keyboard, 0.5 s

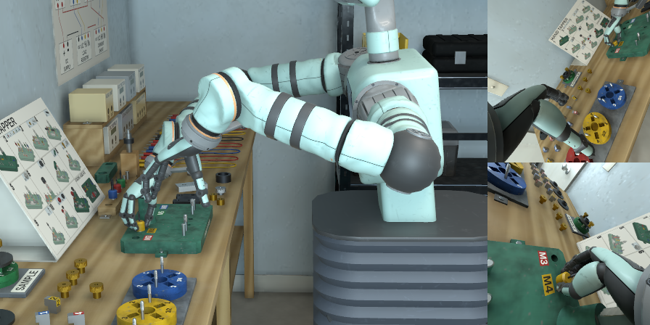R -233 576 1667, -4 100 -3, -81 -5 -59, 15, tips 13 26 104, 20 53 105, 5 53 105. L -113 393 1262, 0 100 0, 91 0 -41, 81, tips 13 10 103, 18 -89 104, 3 -90 105. Base. Camera 617, 0 26 97, 100 1 0

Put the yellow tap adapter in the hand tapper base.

R> z2 thumb 0 -10 3 index 1 6 1 middle 0 5 2
